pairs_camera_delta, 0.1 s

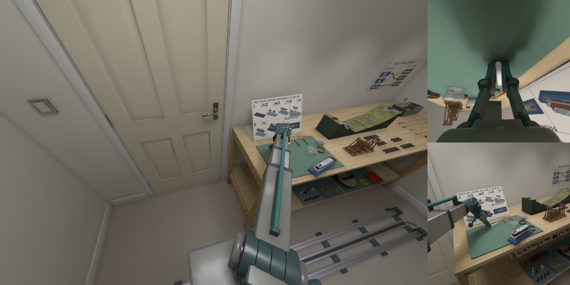R 490 27 1018, 38 47 80, -53 -59 60, 8. Base. Camera 756, 0 -72 -70

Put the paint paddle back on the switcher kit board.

position x=+0 y=+1 z=+1 grip=+13
